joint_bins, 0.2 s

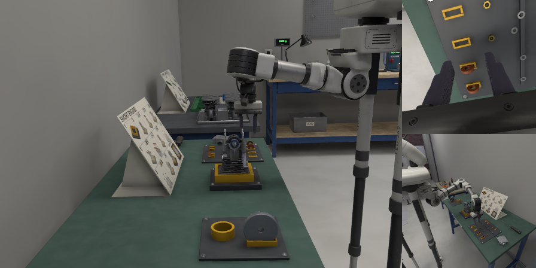R joints -18 103 96 122 82 78 -12, 543 -280 930, 1 0 -100, 100 -1 1, 42. Torso joints 667. Base. Camera 666 1247 1290, 5 -97 -23, -100 -4 -4

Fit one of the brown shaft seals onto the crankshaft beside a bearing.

150 121 138 116 136 124 118 97 128 128 128 128
